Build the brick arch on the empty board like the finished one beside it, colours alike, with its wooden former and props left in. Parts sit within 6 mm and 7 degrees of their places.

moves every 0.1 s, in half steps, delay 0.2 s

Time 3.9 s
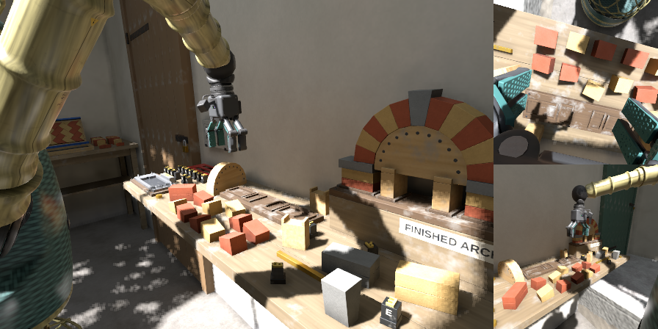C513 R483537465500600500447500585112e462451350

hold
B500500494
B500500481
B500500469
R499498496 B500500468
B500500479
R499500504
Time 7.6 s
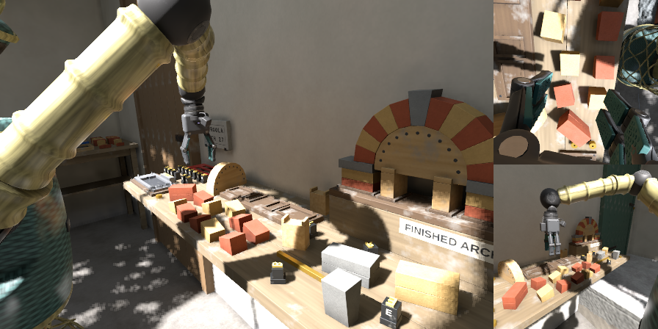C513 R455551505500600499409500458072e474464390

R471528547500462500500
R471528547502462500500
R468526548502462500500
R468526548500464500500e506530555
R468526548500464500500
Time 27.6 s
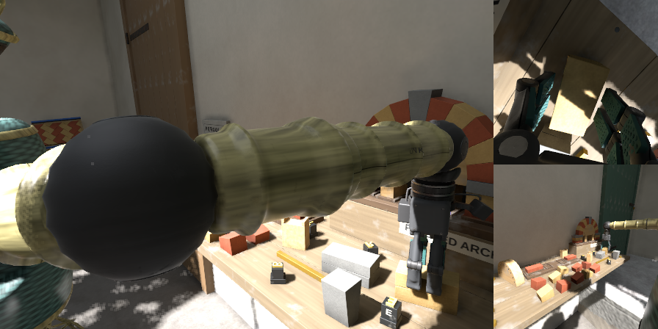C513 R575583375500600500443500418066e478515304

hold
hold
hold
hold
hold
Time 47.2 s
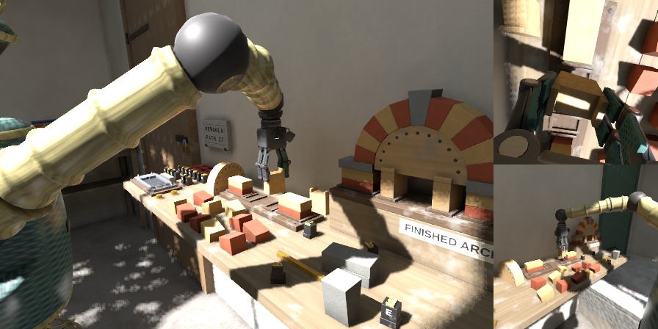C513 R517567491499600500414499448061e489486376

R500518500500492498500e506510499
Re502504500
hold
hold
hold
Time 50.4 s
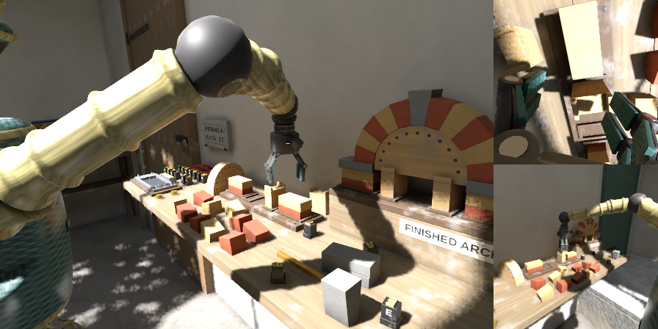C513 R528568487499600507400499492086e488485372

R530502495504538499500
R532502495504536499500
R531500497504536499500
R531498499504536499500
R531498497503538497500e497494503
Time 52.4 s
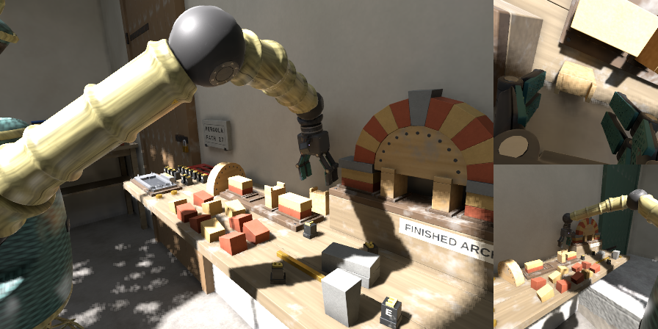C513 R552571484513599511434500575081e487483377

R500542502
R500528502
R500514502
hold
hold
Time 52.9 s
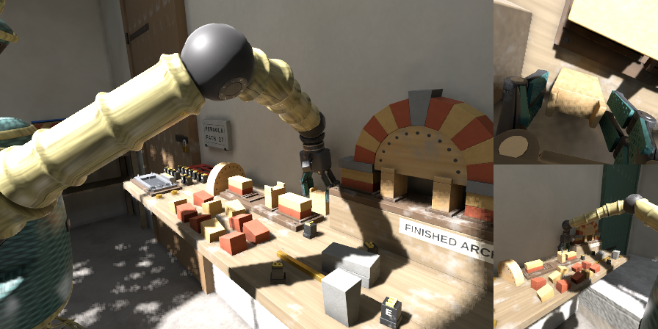C513 R553582485513599511434500575080e489487379

R500498500500500500470
hold
hold
hold
hold
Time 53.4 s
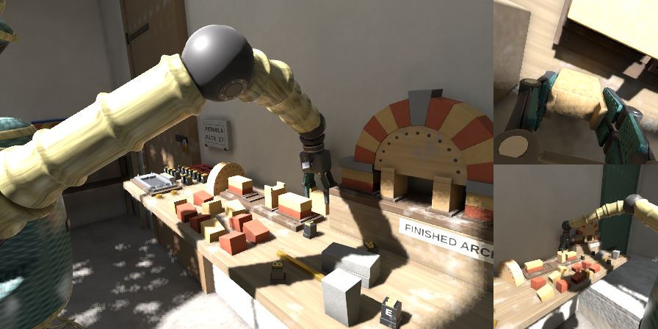C513 R553582485513599511434500575061e489487379

hold
R495480503500498500500
R493458504500494500500
R483442510500482500500
R473438518500472500500e494490488
R470440524500466500500
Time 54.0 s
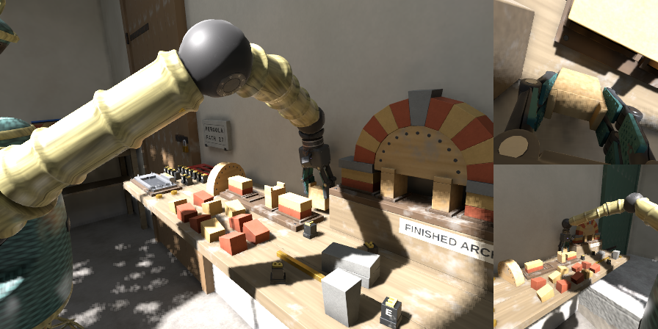C513 R551575486512599512430500571061e488484378

R466446523500462502500
R461450526500462502500
R459454527500464500500
R454458530500462500500
R452464530500462500500e499500504
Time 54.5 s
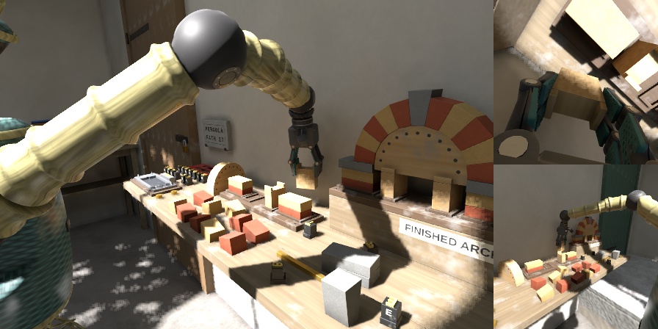C513 R541560492507599515410500543061e486481377

R448470531500462500500e501502504
R445478532500464500500
R441490533500464502500
R441502533500462502500
R444514530500462500500
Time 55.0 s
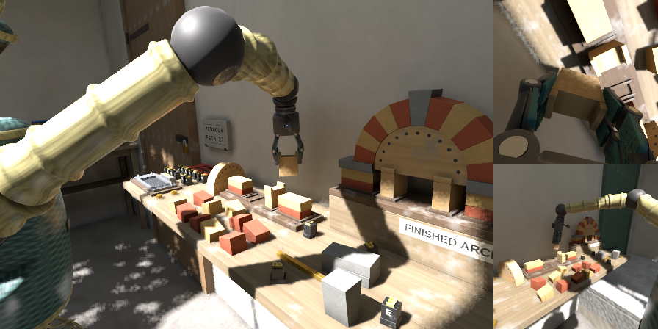C513 R527553501502599517400500509061e486481379

R447524527500464500500e510520511
R449532525502464500500
R453540524501462502500
R456544523500462502500
R456546523500464500500
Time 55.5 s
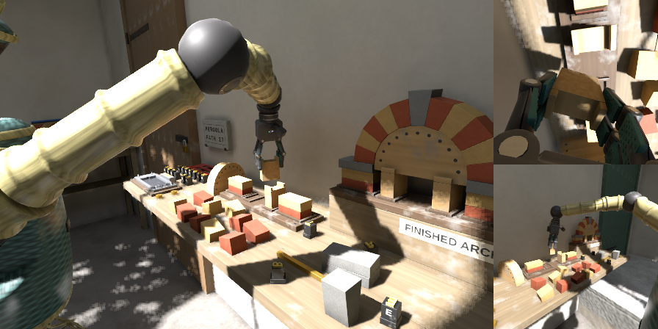C513 R513561508495599516404500473061e488486383

R458542521500466500500e513530522
R462536520500468500500
R471528518500476500500
R478520513500486500500
R486508507500492500500
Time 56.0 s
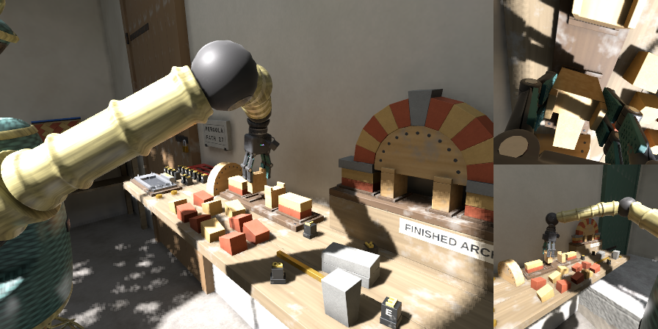C513 R502571514491599514416500445061e491492389

hold
hold
R500500500
hold
hold
hold
R500500500
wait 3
R500506500
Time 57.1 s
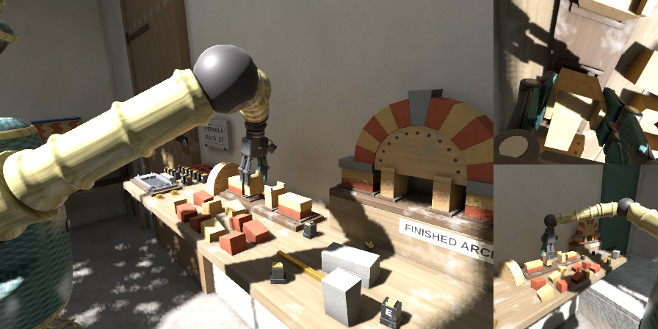C513 R501573515490599514418500442061e491493390

R500514500502500500500
R500516500
R500514500
R498510500
R498510500
hold
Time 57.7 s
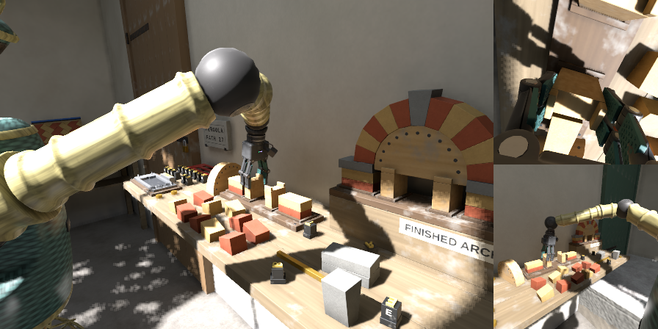C513 R501576515490598514418500442061e492494390

hold
hold
R500500502500500500515
hold
hold
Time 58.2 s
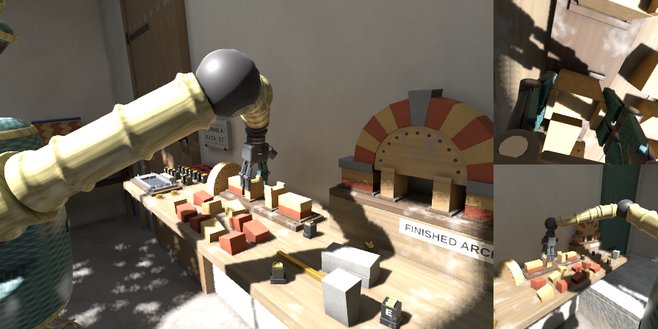C513 R501578515490598514418500442062e492495390

hold
R498488500500502500500
R498470500500504500500e497492497
R494454509498510500500e490480506
R486448524496522499500e480464522
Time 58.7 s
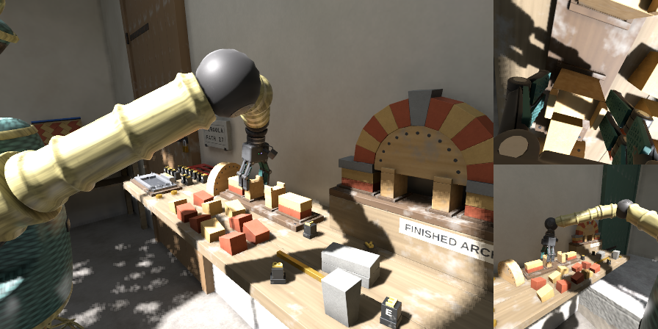C513 R501576515490598515418500443076e491494390

R479450536497532497492e473456535
R476456540495536497500e470456542
R474464541494538499500
R473468545496538499500
R470472549496536499500
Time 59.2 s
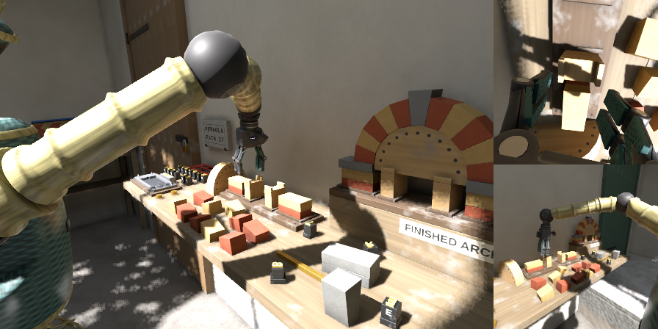C513 R496563522495599513406500466068e484483399

R471476547494536499500e466472556
R470480549494536499500e466476558
R470482550496536499500e464478557
R467486552496538499500e464482559
R467490552496538501500e461484561
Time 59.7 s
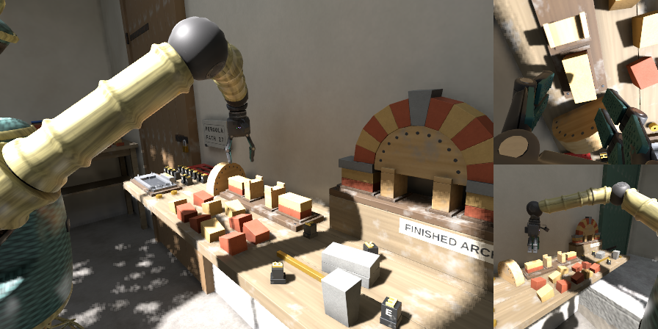C513 R489557535500600509400500500068e475475415

R468494550496536501500e461488561
R468496550496536501500e461492561
R467500552496536501500e463498561
R467504552496536501500e463504561
R470510549496534501500
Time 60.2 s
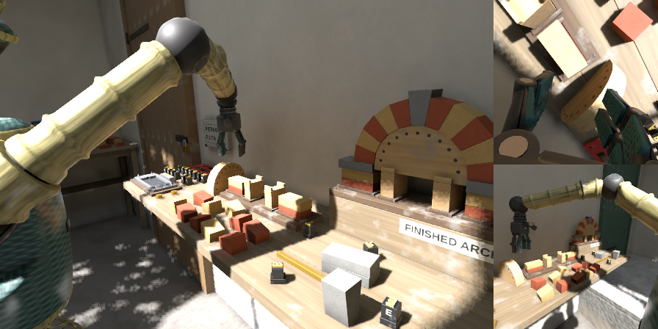C513 R480554549501600504407500536068e464472432

R471512545497532503500
R477514538498526501500
R485516527498518501500
R492512515500510500500
hold
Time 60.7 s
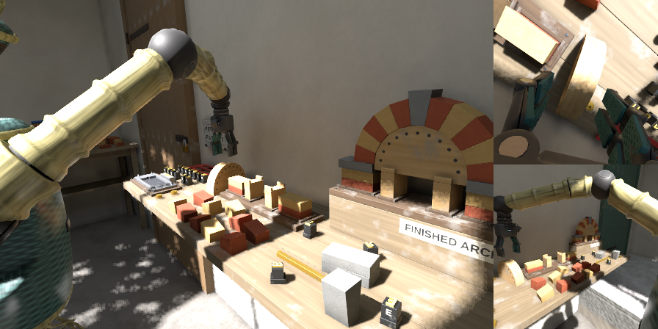C513 R473558561500600500421500561068e456475446

R500498500
R500498500500500500500
hold
R502510500500502500494
R504530501
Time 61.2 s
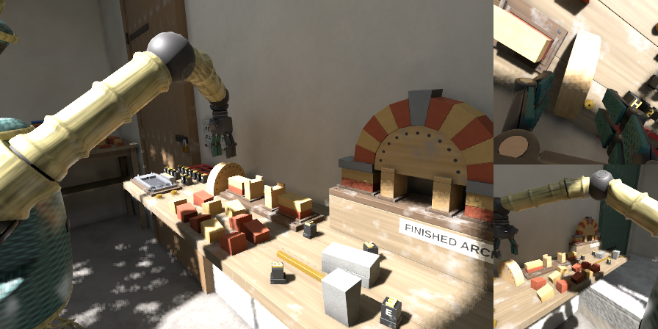C513 R472559563500600500423500563068e456475447

R504546501502502500500e516520504
R502552500e518522504
R500546498
R500532500500500500500
R500518500
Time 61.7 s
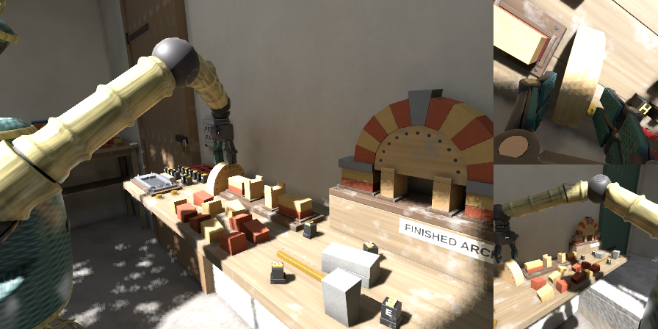C513 R473569563500600500424500564062e459480448

hold
hold
R500498500500500500470
hold
hold
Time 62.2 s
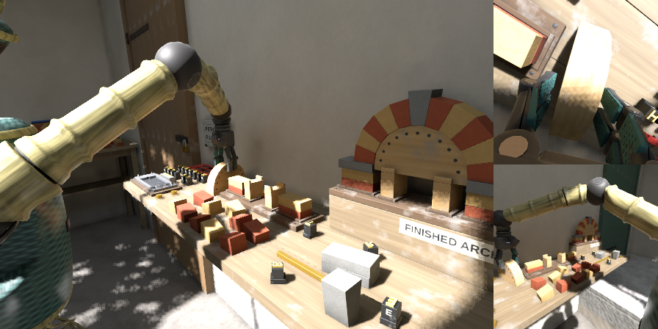C513 R473572563500600500424500565062e459481448

hold
hold
hold
R499482496500498500500
R497460487500496500500
R496434472500486500500
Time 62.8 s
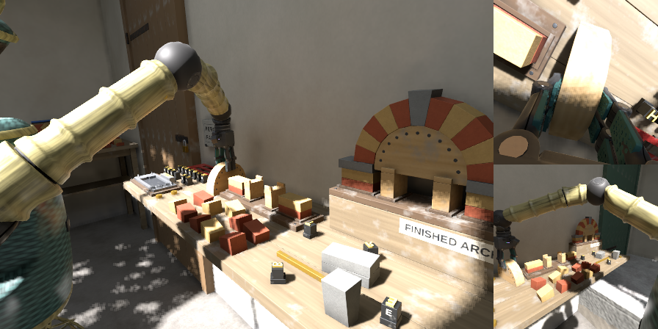C513 R473572563500600500423500564044e459480448

R497418458500472500500e510462449
R499414451500466500500e516464440
R502418447500464500500e516466438
R505422444500462500500
R510424441500462500500
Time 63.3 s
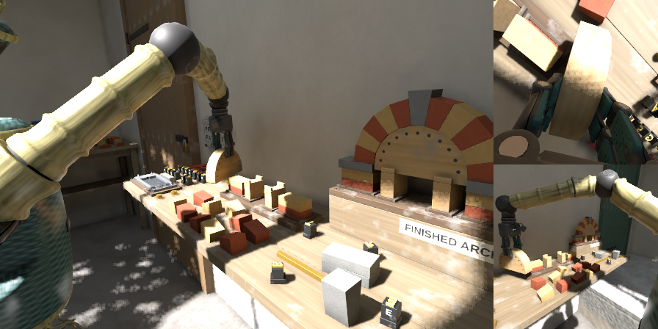C513 R473552552500600500410500543044e461470434

R517430436500462500500
R524434434498462500500e523484429
R530442431498462501500
R539452429500462502500
R547468429500464500500
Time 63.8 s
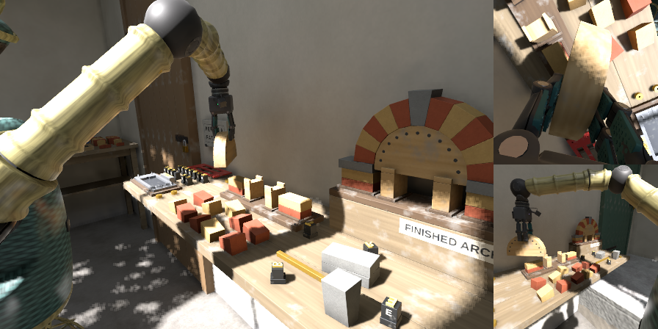C513 R478534534500600500400500508044e466464415

R556482427500464500500e535514430
R561500432500462500500e540526435
R567516440500462500500e538532443
R566530446498464500500e538536451
R563538451498464500500
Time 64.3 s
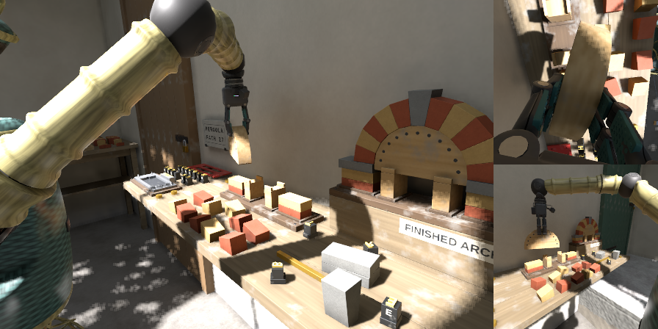C513 R494532516500600501404500473044e476469397

R557546458500466500500
R548544462500470500500
R534534469500476500500
R519522480500486500500
R507508489500494500500
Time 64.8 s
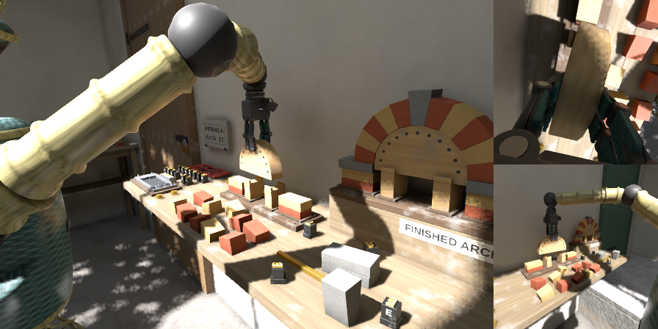C513 R508544504499600500416500446044e484478387

R500500498
hold
hold
R498506500500500498500e504508499
R498514500
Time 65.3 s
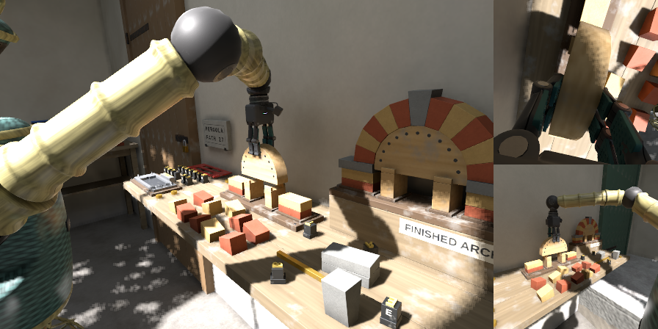C513 R509545503499600500418499443044e484479386

R498516500
R498512500
R498512500
R500510500
R500506500
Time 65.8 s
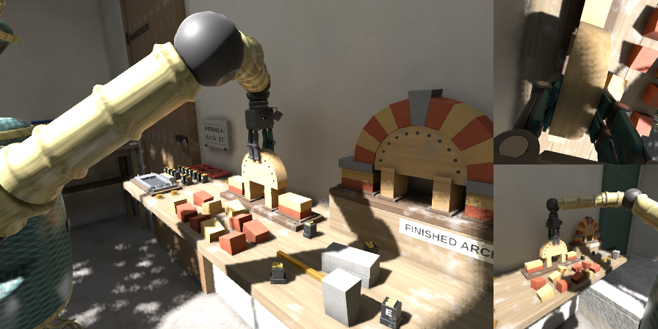C513 R509550503500600500418500443044e486481385

hold
hold
R498500500498498500514
hold
R500500500500500500500
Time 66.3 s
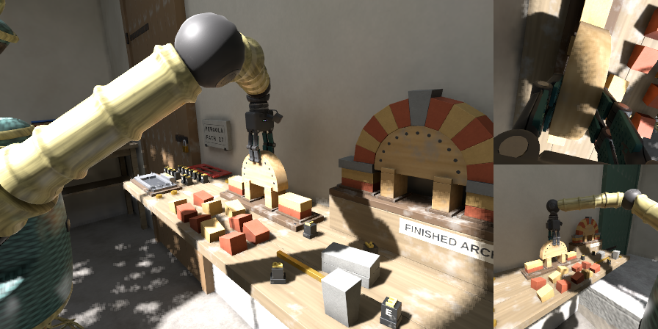C513 R509551503500600500418500443050e486481386

R500500500
R500496498
R506488493
R516490477
R531500454e508508459
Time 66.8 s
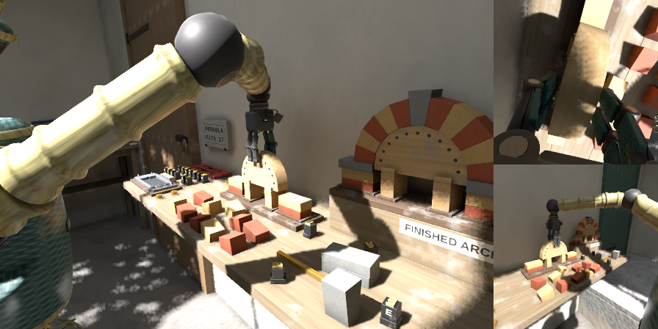C513 R509550502500600500418500443058e486481385

R544512432500498500522e512516441
R550518417e512520429
R547520412500496500500e510520422
R544520410500494500500e506520421
R544522408500492500500e502522420
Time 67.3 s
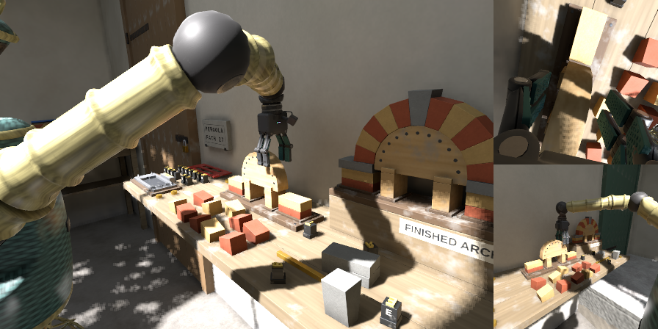C513 R521553484500600500419500441080e488485368

R543524405498492500500e500524420
R538522406498494500500e498522421
R534522405498494500500e494522421
R532522405500494500500e492526420
R532524405500494500500e489528422
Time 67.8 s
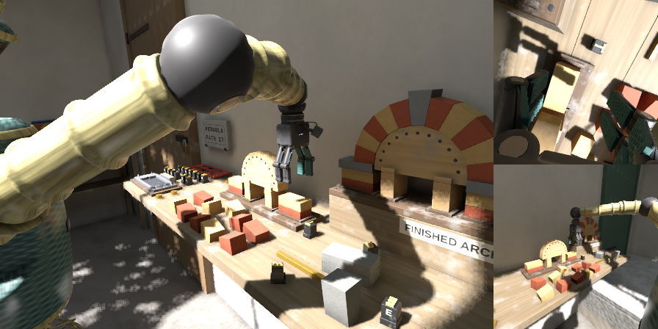C513 R532560458500600500423500436080e488491346

R530524404498494500500e487526425
R529522402498494500500e485528425
R527522402498492500500e482528426
R527524404500492500500e480530428
R527526402500494500500e477532429
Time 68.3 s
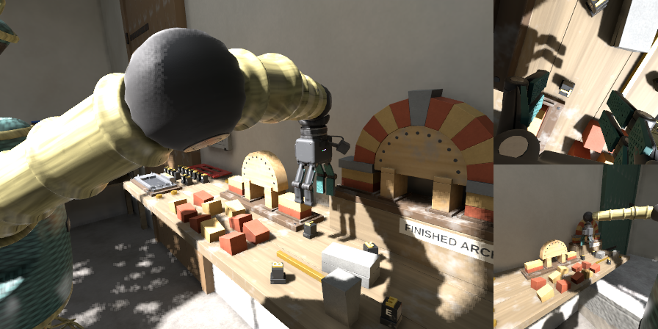C513 R540566431501600500428501431080e484499325

R525524403498494500500e477532433
R522524406498494500500e477530439
R520524414498494500500e478530446
R518520432498496500500
R515514454500498500500
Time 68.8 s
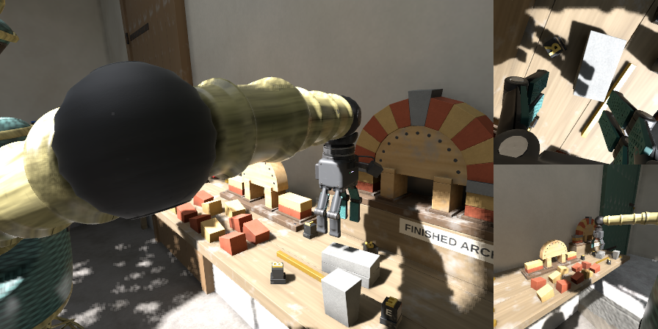C513 R547573405501600500432501427080e478508307

R508508475500498500500
hold
hold
hold
R500498502
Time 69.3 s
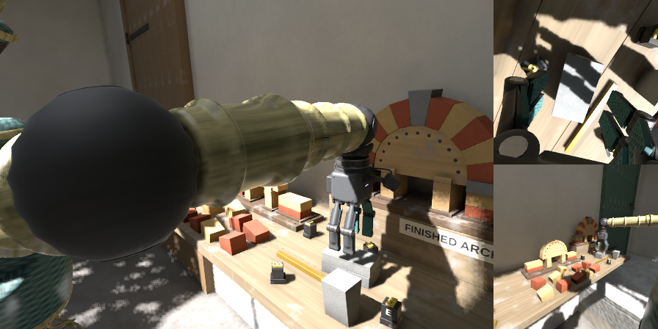C513 R549576398500600500433501426080e476510303

hold
R500498502
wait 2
R495512503500498500494
R493528504
R495538503498498500500
R498536501
